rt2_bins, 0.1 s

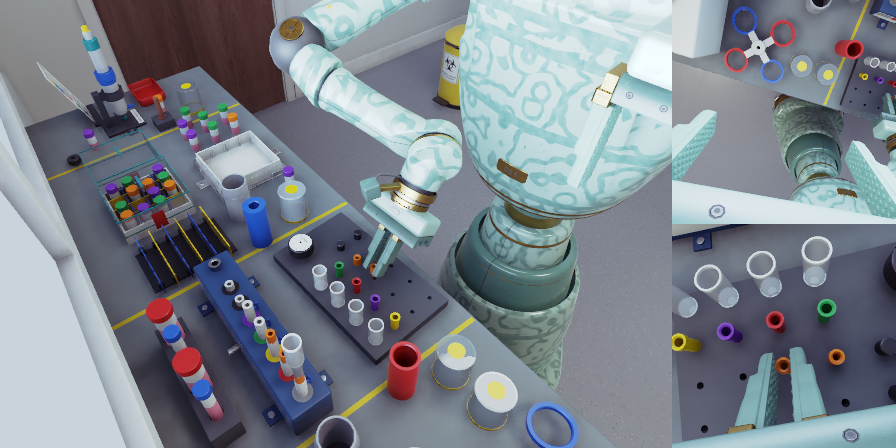R 435 -43 52, 54 -1 -84, -1 -100 0, 12. L 445 258 410, 0 0 -100, 0 -100 0, 110. Base. Camera 768 296 657, -41 -55 -73, -77 64 -4

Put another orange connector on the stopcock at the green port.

0 137 128 140 128 128 128 236 128 128 128 128 128 128 0 128 128 128
